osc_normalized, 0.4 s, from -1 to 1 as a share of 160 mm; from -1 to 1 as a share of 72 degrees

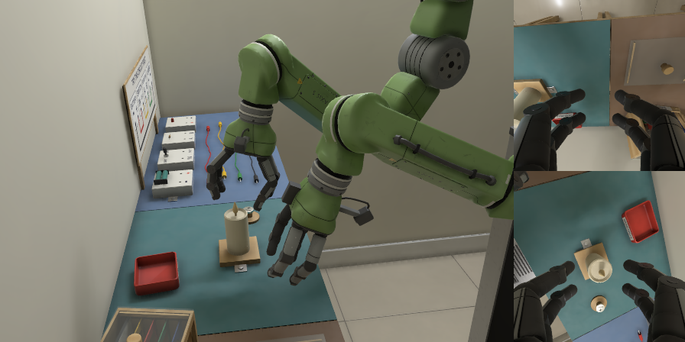R 499 -89 140, 25 6 -97, 92 -34 21, 64, tips 18 -40 147, 18 40 147, -18 40 147, -18 -40 147. L 447 94 112, 42 -5 -91, 11 99 0, 38, tips 18 28 147, 18 -27 146, -18 -27 146, -18 27 146. Base. Camera 540 681 569, -9 -89 -44, -99 12 -5

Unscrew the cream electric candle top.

[0.003, -0.003, -0.005, 0.001, 0.004, -0.003, 0.01, 0.000, 0.016, 0.000, 0.000, -0.017, 0.000, 0.000, -0.017, 0.000, 0.000, 0.017, 0.000, 0.000, 0.002, 0.003, 0.007, 0.000, 0.000, 0.39, 0.000, 0.000, 0.000, 0.000, 0.000, 0.000, 0.000, 0.000, 0.000, 0.000, 0.000, 0.000, 0.000, 0.000, 0.000]
